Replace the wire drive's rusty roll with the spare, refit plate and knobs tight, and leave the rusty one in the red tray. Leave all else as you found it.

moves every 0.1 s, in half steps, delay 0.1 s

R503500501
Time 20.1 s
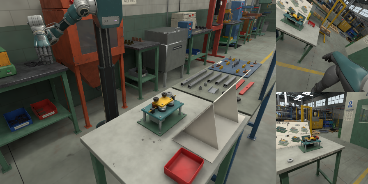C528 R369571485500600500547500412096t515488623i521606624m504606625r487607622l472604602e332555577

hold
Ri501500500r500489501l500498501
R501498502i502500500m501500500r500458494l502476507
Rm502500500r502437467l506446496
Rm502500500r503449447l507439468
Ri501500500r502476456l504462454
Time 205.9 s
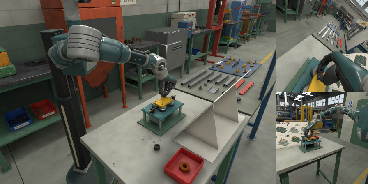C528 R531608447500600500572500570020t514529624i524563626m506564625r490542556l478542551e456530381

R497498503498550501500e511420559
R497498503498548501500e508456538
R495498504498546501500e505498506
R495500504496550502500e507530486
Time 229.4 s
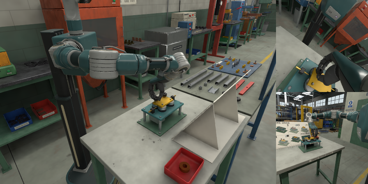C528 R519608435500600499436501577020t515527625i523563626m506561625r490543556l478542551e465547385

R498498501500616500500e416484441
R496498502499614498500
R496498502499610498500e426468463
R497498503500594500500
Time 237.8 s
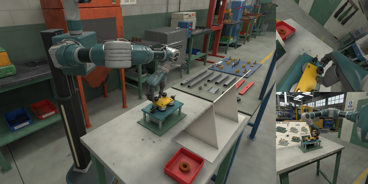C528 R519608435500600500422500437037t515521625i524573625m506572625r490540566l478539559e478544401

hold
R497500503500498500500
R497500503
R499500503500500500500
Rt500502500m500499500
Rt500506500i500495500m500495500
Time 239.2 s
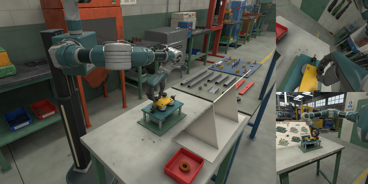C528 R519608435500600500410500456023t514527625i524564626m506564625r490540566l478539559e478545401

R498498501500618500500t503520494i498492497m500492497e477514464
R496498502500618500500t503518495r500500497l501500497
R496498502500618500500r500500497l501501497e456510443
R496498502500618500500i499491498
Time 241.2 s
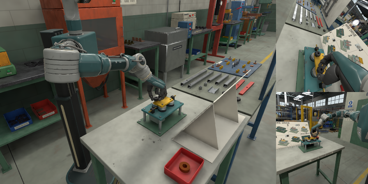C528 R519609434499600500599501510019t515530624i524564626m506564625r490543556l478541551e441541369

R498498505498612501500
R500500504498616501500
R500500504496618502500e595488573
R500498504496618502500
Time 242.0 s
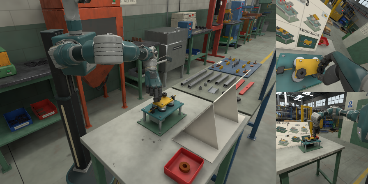C528 R519609435501600501506501400020t515530624i524564625m506563625r490543556l478541551e471538394

R498500501499612503500e529450573
R497500503499590503500e517422587
R496500502498570501500e509406606
R498498501498558501500e506424605
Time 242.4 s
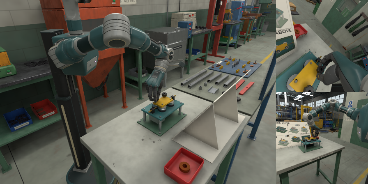C528 R519609435500600500439500421019t516530624i524564626m506563625r490543556l478541551e477525410

R500498500500538500500t502518495i498491497m500494498e504462566
R500498500502516499500
hold
R498498501500500500500
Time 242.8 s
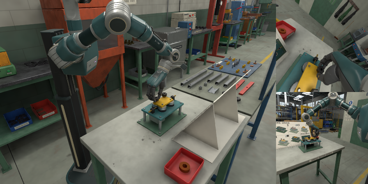C528 R519609435500600500423501437020t515529624i524564625m506563625r490543556l478541551e478514424

Rt502515496i499492498m500494498
Rt501507498i499497499m500498499
R498498501500498500500t500499500i500501500m500501500
R498500501500494500500t500499500i500501500m500501500
R496500502500490500500t500499500i500502500m500502500e502504495
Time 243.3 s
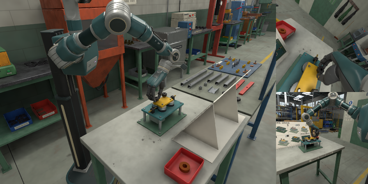C528 R519608435500600500423500436022t515528625i524565625m506564625r490543556l478541551e478514424

R496500502500456500500t500498500i500502500m500502500e496510471
R496500502500416500500t500496500i500505500m500505500e489524437
R497500503501388497500t500493500i500506500m500507500r500499502l501498503e481528421
R497498503501382497500t500495500r500498506l500498505e475528417
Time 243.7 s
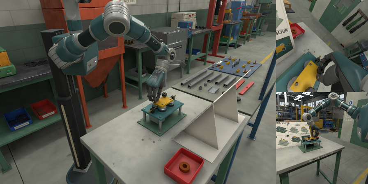C528 R519609435500600500446500416028t515525625i524568625m506567625r490543556l478541551e476516417

R500498504501382497500i500502500r500498505l500499504e467532414
R500498504501384497500t500500499m501501500l500500502e458532413
R501498502501384497500r500498503l500500502
R499498503501382497500r500498503e435522411
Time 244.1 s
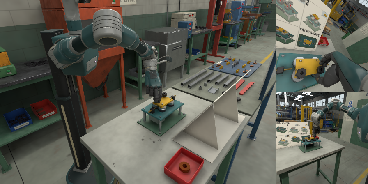C528 R519609435500600501526501403037t515521625i524572625m506573625r490541561l478540555e470522400

R497500503501382497500r500499503
R497500503501382497500l500500502e414554403
R499500503501386497500t500500501r500501501
R500500500501390497500r500501502l501500502
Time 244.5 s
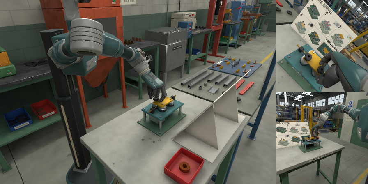C528 R519608435499600500589501454037t515521624i524572625m507573625r490539564l478539557e455527382

R501498502501402497500e432514456
R501498502502418499500
R501498502502430499500
R501498502504434498500
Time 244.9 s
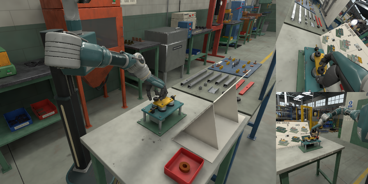C528 R519609435500600499598501522037t515521625i524572625m507573625r491540566l479539559e442532372

R500498500501436497500e488524488
R502498499501436497500e495552485
R500500500499436498500e502568486
R498500501500430500500e508576490
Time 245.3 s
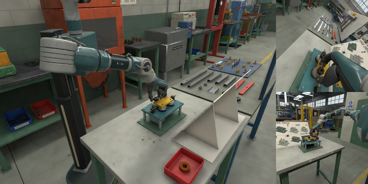C528 R519608435500600500578500563037t515521625i524572625m507573625r491540566l479539559e439537370

R497500503500418500500e524582500
R499500503502408499500
R499500503501398497500
R499498503501388497500
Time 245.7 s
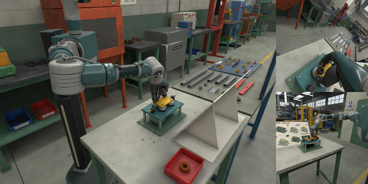C528 R519609435499600500533500594037t515521625i524572625m507573625r491540566l479539559e444551370

R499498503499382498500
R499500503499382498500
R499500503499382498500
R499500503499380498500
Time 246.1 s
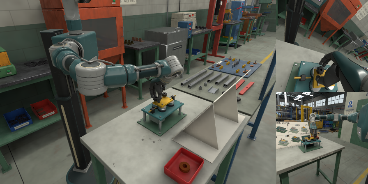C528 R519609435501600501455500589037t515521625i524572625m507573625r491540566l479539559e460556380

R499498503497380499500
R499500503497382499500
R498498501497382499500
R498500501497382497500
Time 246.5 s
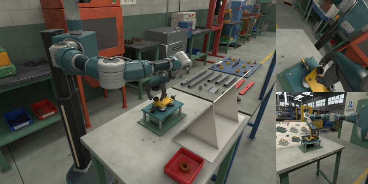C528 R519609435500600502403500526037t515521625i524572625m507573625r491540566l479539559e473557393

R498498501497392497500e522384549
R498498501497404499500
R499494498499424498500e504484509
R498500501500458500500
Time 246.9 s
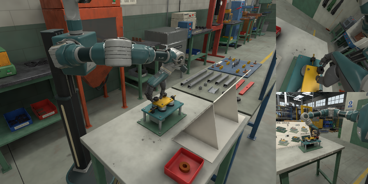C528 R519608435501600500412500452037t515521625i524572625m507573625r491540566l479539559e478541402

hold
R499500503
R498500505500500500500
hold
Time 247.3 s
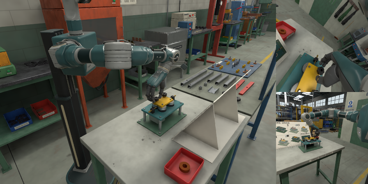C528 R519608435500600500422500437037t515521625i524572625m507573625r491540566l479539559e478544401

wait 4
R498498501
hold
hold
hold
Rt500506500i500495500m500495500
R497500503500502500500
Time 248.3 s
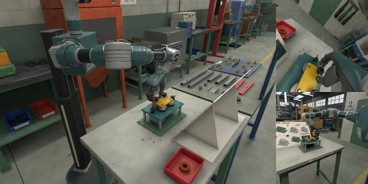C528 R519608435500600500423500437037t515521625i524572625m507573625r491540566l479539559e478544401

R497500503500504500500t500506500i500495500m500495500
R499498503500506500500t500506500i500495500m500495500
R499498503500512500500t500501500i500495500m500495500
R497498503498522501500i500495500m500495500e502498504
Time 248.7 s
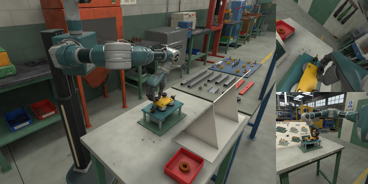C528 R519608435500600500421500439025t515527625i524566625m507567625r491540566l479539559e478545401

R497500503498558501500t500504499i500499500m500499500
R499500503499594498500t501512497i499498499m500498498r500500499l500500499
R499500503500614500500t502518495i499494498m499495497r500500497l500500497e486522474
R498498501500616500500t503520494i498491497m499492496
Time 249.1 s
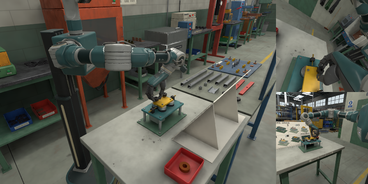C528 R519609435501600500404501473022t514528625i524565626m507565626r491540566l479539559e478547400

R496498502500618500500t503518495r500500497e464508450
R496498502500618500500r500500497l501501498
R497496503500618500500l501501498e442504434
R497498503501618502500r500500497l500501498
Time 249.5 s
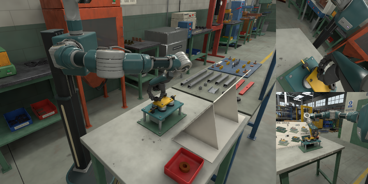C528 R519609435501600500415501553020t514530624i524564625m506565625r491540562l479540556e470549390

R497498503500618500500e420498431
R497496503500618500500r499500497l500500498
R498496505500618500500e413482443
R498498505500616500500r500501498l500501498
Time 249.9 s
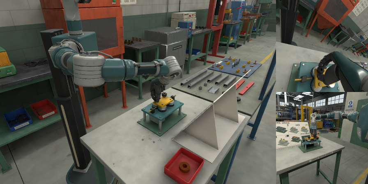C528 R519609434500600499482501598020t514530624i524564625m506564625r491540559l479541554e455548376

R498498505500602500500e436466470
R498498505500588500500
R500498504500578500500m500493498r499501499l500500499
R498498505500572500500e481454502
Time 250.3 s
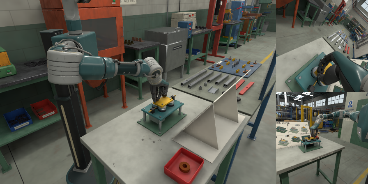C528 R519609434500600500552501585020t514530624i524564625m506564625r491541557l478542552e442542370

R498498505500568500500e487468501
R498498505498566501500r500502499e495498498
R498498505498570501500e502528495
R498500505498578501500e514544498
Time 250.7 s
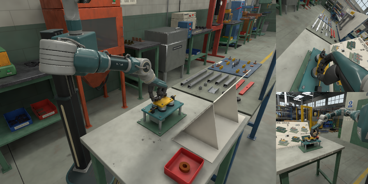C528 R519609434500600500586500550020t513530624i523564625m506565625r490542556l478542551e439536369

R499498503498584501500e525548502
R499498503496596502500
R499500503496610502500
R499500503496618502500
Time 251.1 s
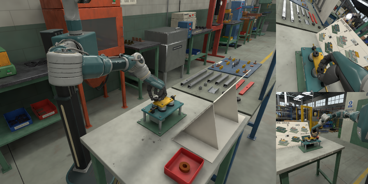C528 R519609435500600501600500494020t514530624i524564625m506565625r490543556l478542551e444544370

R499500503496618502500e595486569
R501500502495620502500
R500500500495620502500e584490578
R498500501497620503500e570468582
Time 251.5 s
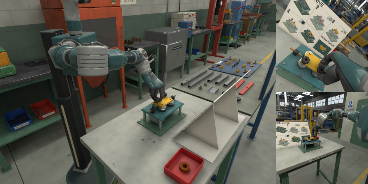C528 R519609435501600501563501423020t514530624i524564625m506565625r490543556l478542551e463542383

R498500501497618503500e557440586
R498500501497620503500e545436585
R498498501497618503500e536456574
R495500502497602503500e524436581
